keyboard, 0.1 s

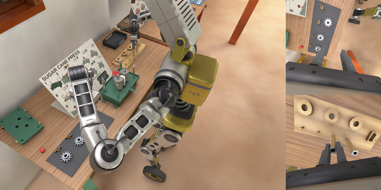R -27 867 1140, 0 100 0, -2 0 100, 16. L -198 668 437, 0 100 0, 92 0 -40, 42. Base. Camera 975, 4 79 61, 100 -5 0

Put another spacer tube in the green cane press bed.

R> r20 s1 x16
